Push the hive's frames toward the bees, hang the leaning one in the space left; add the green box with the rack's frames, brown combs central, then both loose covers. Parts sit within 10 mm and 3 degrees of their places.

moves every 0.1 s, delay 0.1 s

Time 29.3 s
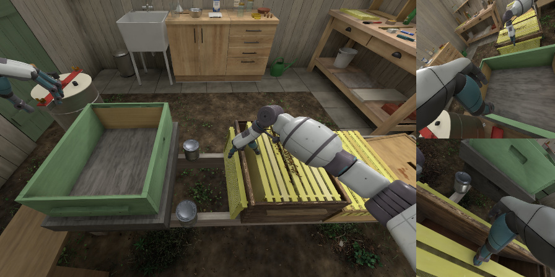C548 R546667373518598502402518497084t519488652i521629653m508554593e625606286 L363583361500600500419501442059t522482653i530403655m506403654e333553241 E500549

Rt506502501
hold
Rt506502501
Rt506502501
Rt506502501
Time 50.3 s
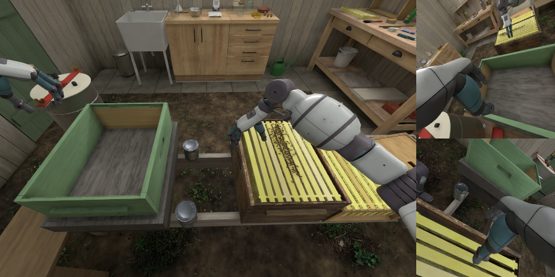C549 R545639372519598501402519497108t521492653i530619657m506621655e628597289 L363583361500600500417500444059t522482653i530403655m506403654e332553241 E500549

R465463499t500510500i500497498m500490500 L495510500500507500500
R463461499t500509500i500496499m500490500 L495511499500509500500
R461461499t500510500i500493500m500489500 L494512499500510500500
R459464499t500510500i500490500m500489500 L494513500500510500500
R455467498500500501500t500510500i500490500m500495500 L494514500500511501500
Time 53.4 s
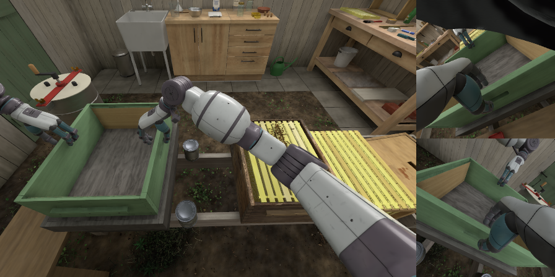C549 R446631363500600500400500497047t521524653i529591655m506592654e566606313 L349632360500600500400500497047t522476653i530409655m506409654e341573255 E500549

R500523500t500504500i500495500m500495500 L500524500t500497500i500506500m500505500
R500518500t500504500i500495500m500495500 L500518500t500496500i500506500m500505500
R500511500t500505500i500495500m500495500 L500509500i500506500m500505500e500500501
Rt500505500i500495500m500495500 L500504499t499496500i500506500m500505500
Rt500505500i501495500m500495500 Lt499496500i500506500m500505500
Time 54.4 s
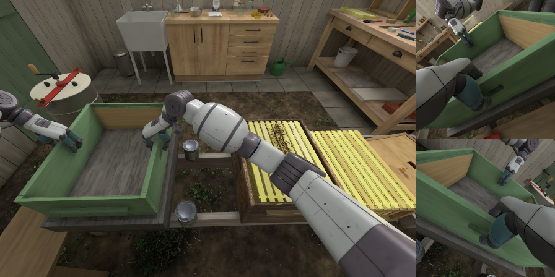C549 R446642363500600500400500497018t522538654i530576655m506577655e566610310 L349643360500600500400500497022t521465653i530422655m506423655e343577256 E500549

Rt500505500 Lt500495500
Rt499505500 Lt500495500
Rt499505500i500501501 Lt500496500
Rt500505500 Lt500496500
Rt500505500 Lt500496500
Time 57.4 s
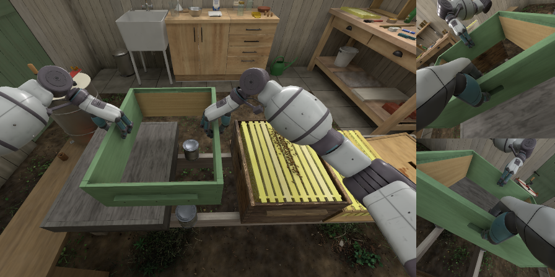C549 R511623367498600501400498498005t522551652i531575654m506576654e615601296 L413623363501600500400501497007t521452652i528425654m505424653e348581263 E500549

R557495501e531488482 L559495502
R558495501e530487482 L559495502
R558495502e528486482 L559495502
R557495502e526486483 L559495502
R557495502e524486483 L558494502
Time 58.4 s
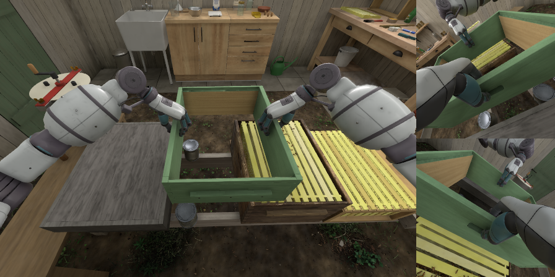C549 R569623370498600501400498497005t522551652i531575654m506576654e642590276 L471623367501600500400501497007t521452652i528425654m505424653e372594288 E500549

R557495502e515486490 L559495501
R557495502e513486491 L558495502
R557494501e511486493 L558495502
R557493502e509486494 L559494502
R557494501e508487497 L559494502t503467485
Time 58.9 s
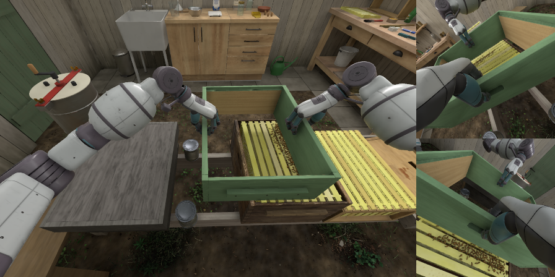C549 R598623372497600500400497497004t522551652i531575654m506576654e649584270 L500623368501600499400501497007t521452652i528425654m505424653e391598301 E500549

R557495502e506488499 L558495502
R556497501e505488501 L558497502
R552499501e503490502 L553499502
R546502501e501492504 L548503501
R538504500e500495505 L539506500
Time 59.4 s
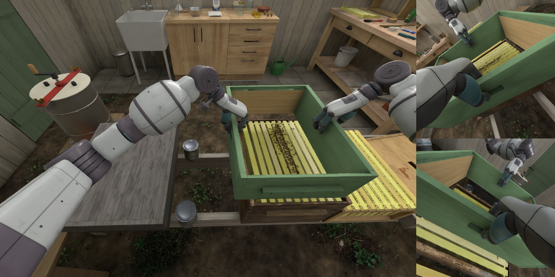C549 R627624374497600500400497498004t522551652i531575654m506576654e652580269 L529624370501600500400501497007t521452652i528425654m505424653e413599311 E500549

R530505500e500495504 L531506500
R521504499t504533484m500488495e500496503 L522505499
R514502499e499497503 L515503499
R507498498e500498502 L508498500
R502496498e500498500
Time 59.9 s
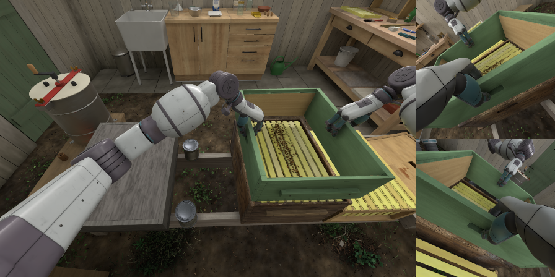C549 R642629375497600500400497498005t522551652i531575654m506576654e651578271 L543629371501600500400501497007t521452652i528425654m505424653e425600314 E500549

Re501498500
hold
hold
R499500497 L500500497
R499508496500499498500 L500506495500500503500
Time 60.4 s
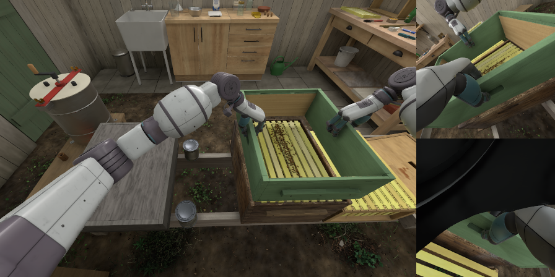C549 R643629375498600501400498497004t522551652i531575654m506576654e651579271 L544629371501600500400501497007t521452652i528425654m505424653e426600314 E500549

R498513495 L499511494
R498510497 L499509497
R498505498500500498500 L499506498
R499502498 L499502499
R499501498 L499501499
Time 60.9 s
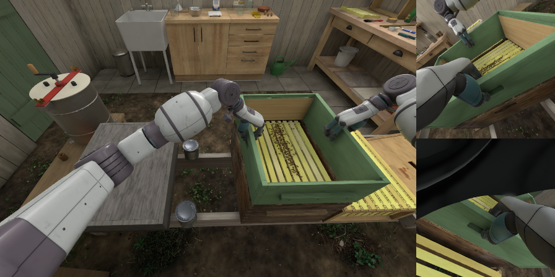C549 R642636374497600500400497497005t522551652i531575654m506576654e650581271 L544635370500600500400500497007t521452652i528425654m505424653e425603312 E500549

R499500498 L500500499
R499500498 L500501499
R499500498 L499501499
R499500498 L499501499
hold
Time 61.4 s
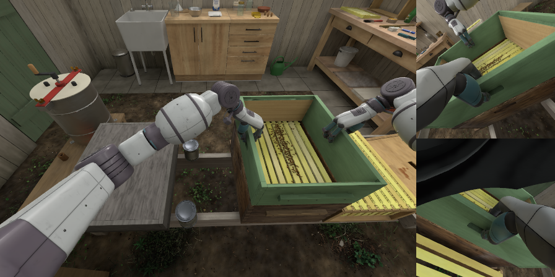C549 R643638374497600501400497497004t522551652i531575654m506576654e650582271 L545638370501600500400501496007t521452652i528425654m505424653e426604312 E500549

R499500499
hold
Rt503531485i498479491m500489495 Lt504469486i501523491m501509497
R499504499t501515494i499490497m500494498 L499505499t501485494i501511496m501504498
Rt501500500i501500500m501500500 Lt499500500i499500500m499500500
Rt501500500i501501500m500501500 Lt500501500i499499500m500499500
Rt501500500i501501500m500501500 Lm500499500
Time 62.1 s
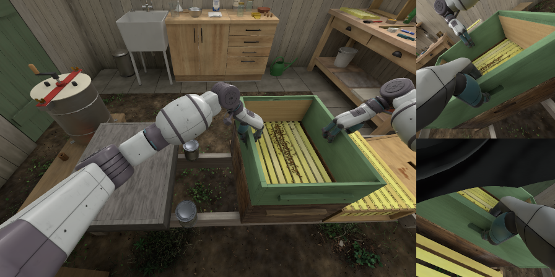C548 R643639375498600501400498497007t522549652i531576654m506576654e650582272 L545638370501600500400501496009t520453652i528424655m505424653e426604312 E500549

R500503499t500500499i500501500m500501500 L499502501t501500500i500499500m500499500
R500502499t500499500i500501500m500501500 L499499501t500501500i500499500m500498500
R500495499t500494500i500505500m500505500 L499493501t500507500i500495500m500495500
R500485499t500484501i500509500m500509500 L500484501t500515500i500490499m500491500
R501470500t499478500i499511500m500511500e506487499 L500472500t501517501i501489500m500488501
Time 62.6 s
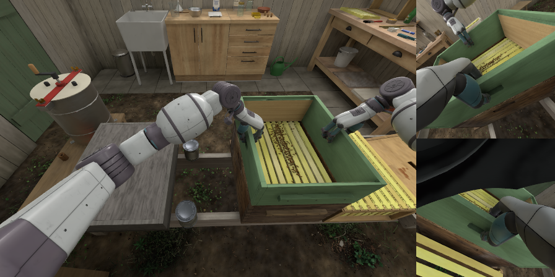C549 R642637374499600501400499497016t522545652i531580654m506580654e650582271 L545637370499600500400499497017t521458652i528420655m505419653e427604312 E500549

R501458500t499480500i499512500m500511500e507483500 L500462499t501515501i501489500m500488501
R499449500t500487500i499511500m500511500e507482500 L499453499t500512501i501490501m500488501
R493446500501500501500t500492501i500510500m500509500e507483500 L498448498t500509500i501492500m501491500
R482451501504500501500t500496501i500505500m500505500 L492450491i500496500m501495500
R467461501508500500500i500501500m500501500 L482456482i500499500m500499500e480484504
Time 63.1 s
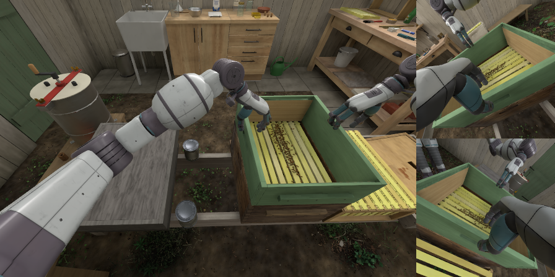C549 R641614374499600502400499497057t521520653i530598654m506597654e654574271 L544615369499600500400499497055t521478653i530404655m506402654e426596317 E500549

R453473501511500500500i500498500m500499500 L473467473m500502500e470491497
R446480502513500501500 L466475468m500503500
R445487503513500502500m500499500 L463482464m500502500
R449490503512500502500 L462485463
R458492502510500501500 L465486465
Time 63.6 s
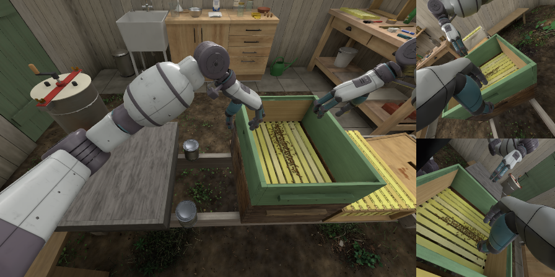C548 R617602376499598521400500497057t521519653i530597654m506597654e657574264 L529601354499600501400499496056t521480653i530404655m506404654e412592316 E500549

R468494501508500501500 L467488467
R480497501505500501500 L473490473
R491499501 L480492480
R498500501501499501500 L488496488
R501501501
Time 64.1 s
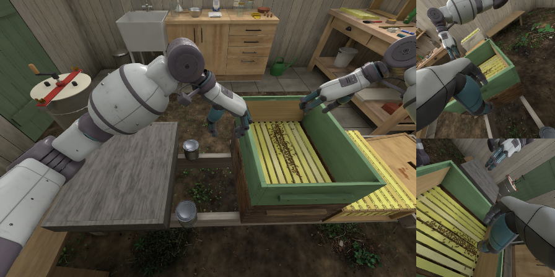C548 R605600377499595531400500497057t521519653i530597654m506597654e658576262 L515596341499600501400499496056t521480653i530404655m506404654e396592309 E500549

hold
hold
hold
hold
L500500500500500499500t501500500i500499500
Lt522490501i501484499m500493502
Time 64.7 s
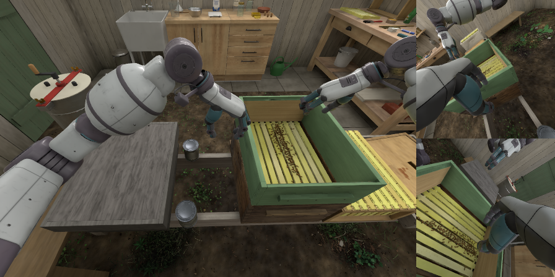C549 R605600377498595531400499496057t521519653i530597654m506597654e658576262 L514595340499600500400499497056t521480653i530404655m506404654e395592308 E500549

Lt554464490i503462494m500468503
Lt564437470i506436478m500439494
Lt541421451i506443472m500425475
Lt499426447i504466477m501443470
Lt482454467i502487488
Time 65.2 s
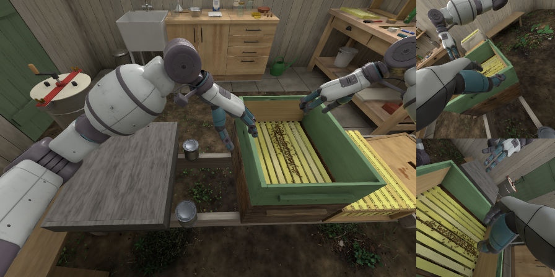C549 R605600377498595531400499496057t521519653i530597654m506597654e657576262 L514596340500600500400500496059t593420626i535340636m506341649e395592307 E500549

Lt482479486i501491491m500490490
Lt491494497m500497496
Lt495498500
Lt499499500 B500499500
Lt499499499 B500497500
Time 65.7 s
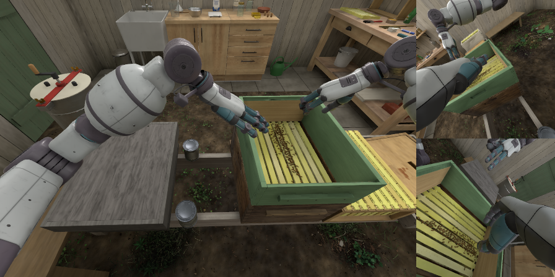C549 R605600377498595531400499496057t521519653i530597654m506597654e657576262 L514595340500600500400500496036t573373592i537323620m506311626e395592307 E500549

B499494500
Lt501500500 B499491500
Lt499500500 B499489500
B499487500
Lt499500500 B499484500
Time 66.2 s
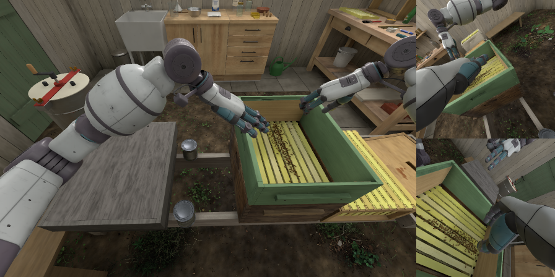C549 R605600377498595531400499496057t521519653i530597654m506597654e658576262 L514595340500600500400500497036t575373592i537323620m506311626e395592308 E500549

Lt498499500i500499498 B499482500
Li500500499 B498480500
B498477500
B498475500
B498473500
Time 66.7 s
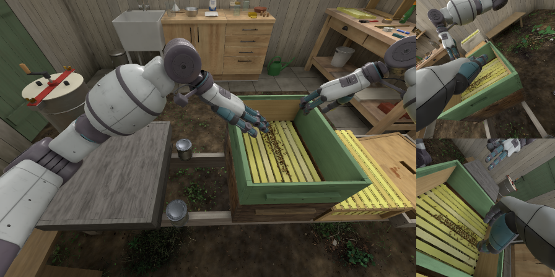C549 R605600377498595531400499496057t521519653i530597654m506597654e658576262 L514596340500600500400500497035t573372592i537323619m506311626e395592307 E500549

B498472500
B498470500
B497468500
B497466500
B497465500
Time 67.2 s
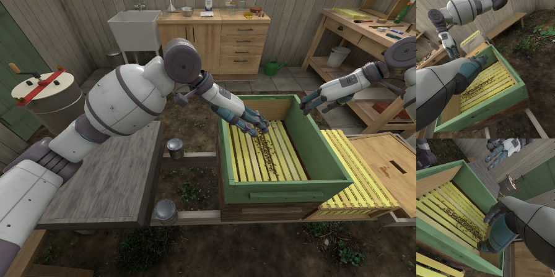C549 R605600377498595531400499496057t521519653i530597654m506597654e658576262 L514596340500600500400500497035t573372592i537323619m506311626e395592307 E500549

B497464500
L500500500 B497462500
B497461500
B497460500
B496459500
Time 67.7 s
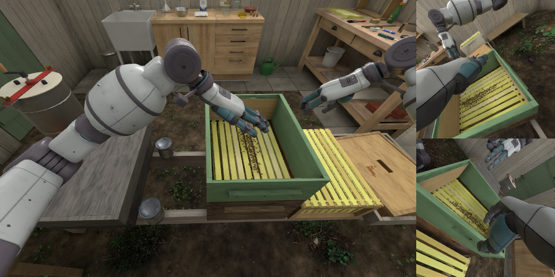C549 R605600377498595531400499496057t521519653i530597654m506597654e658576262 L514595340500600500400500497035t573372592i537323619m506311626e395592307 E500549

B496458501
B497458501
B497458500
B497458500
B496457500
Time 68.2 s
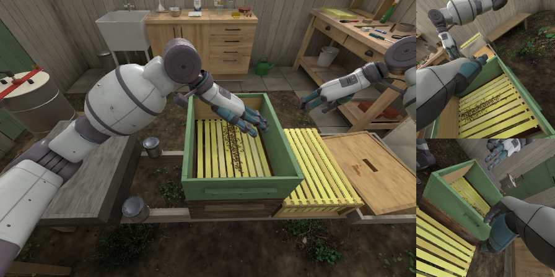C548 R605600377498595531400499496057t521519653i530597654m506597654e657576262 L514595340500600500400500497035t573372592i537323619m506311626e395592308 E500549

B496457500
B496457500
B497457500
B497458500
B497459500
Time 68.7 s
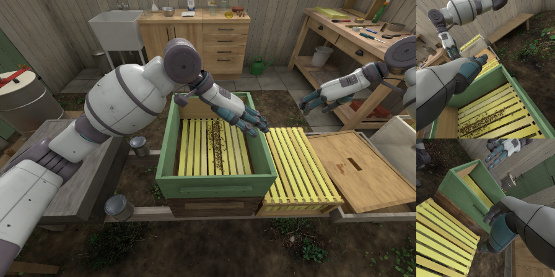C548 R605600377498595531400499496057t521519653i530597654m506597654e657576262 L514595340500600500400500497035t573372592i537323619m506311626e395592308 E500549

B496459500
B496460500
B497461500
B497462500
B497463500
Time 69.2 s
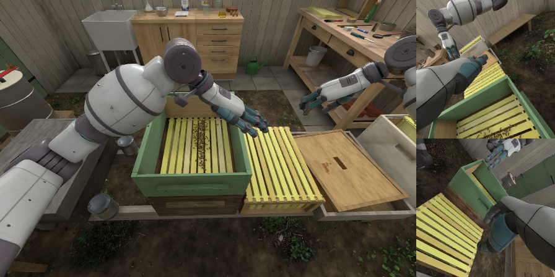C548 R605600377498595531400499496057t521519653i530597654m506597654e657576262 L514595340499600500400499497035t573372592i537323619m506311626e395592308 E500549

B497465500
B498466500
B498468500
B497469501
B497471501
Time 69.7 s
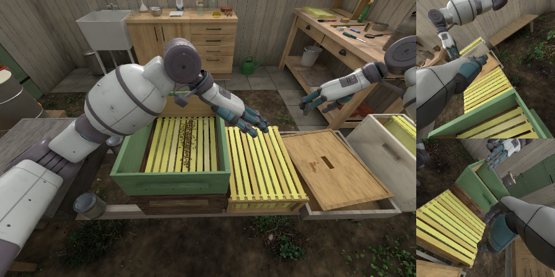C548 R605600377498595531400499496057t521519653i530597654m506597654e657576262 L514595340499600500400499497035t573372592i537323619m506311626e395592308 E500549

B498473500
B498476499
B498478500
B498479500
B499481500
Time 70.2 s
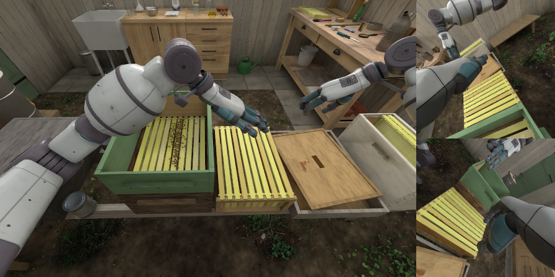C549 R605600377498595531400499496057t521519653i530597654m506597654e657576262 L514595340499600500400499497035t573372592i537323619m506311626e394592307 E500549

B499484500
B499487500
B499489500
B499491500
B499493500
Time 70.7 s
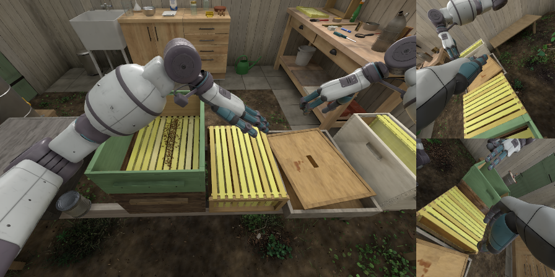C549 R605600377498595531400499496057t521519653i530597654m506597654e657576262 L514595340499600500400499497035t573372592i537323619m506311626e395592307 E500549

hold
B500498500
hold
hold
hold
